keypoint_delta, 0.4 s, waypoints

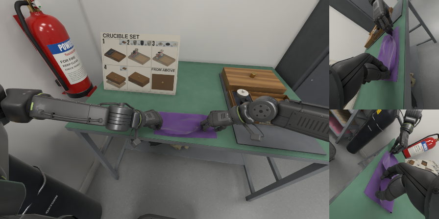R 189 443 318, -2 97 26, -99 -5 13, 32, tips 13 17 105, 20 61 105, 5 62 105, -9 34 55, -18 33 50. L -37 449 330, 4 97 25, -86 16 -49, 0, tips 14 -37 105, 20 -44 105, 6 -46 107, -8 -36 48, -19 -35 44. Base. Camera 476, 0 72 70, 100 0 0

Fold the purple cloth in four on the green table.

R500500500504500499496500500t500500500i500500500m500500500r500500499l500500500 L500500500455508475545492525t499545499i494457499m499511458r500501505l501501504 B500500500
